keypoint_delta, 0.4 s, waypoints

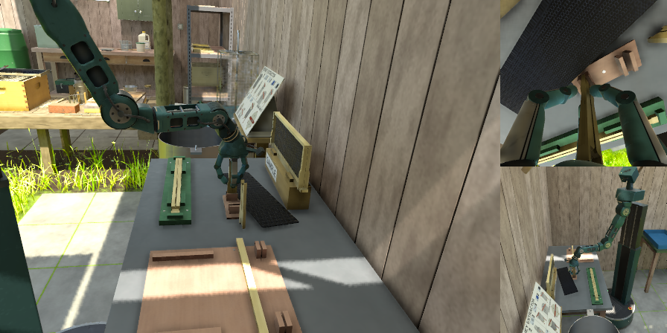R -33 490 1047, 1 100 0, -78 0 -63, 27, tips 0 -20 152, 17 10 153, -21 12 152. Base. Camera 554, 2 38 92, 100 -5 0

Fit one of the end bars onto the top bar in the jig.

R500507500492500493509500507t500508500i498498499m506497500 B500500500
